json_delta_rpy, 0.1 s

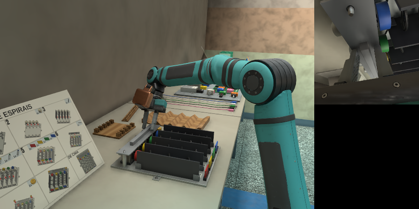R 561 -441 930, 11 50 -86, -98 21 0, 27. Base. Camera 383 656 1348, 12 -95 -27, -99 -13 2

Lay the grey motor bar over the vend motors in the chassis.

{"arm": {"position": {"x": 0.6, "y": -0.1, "z": -0.5}}}
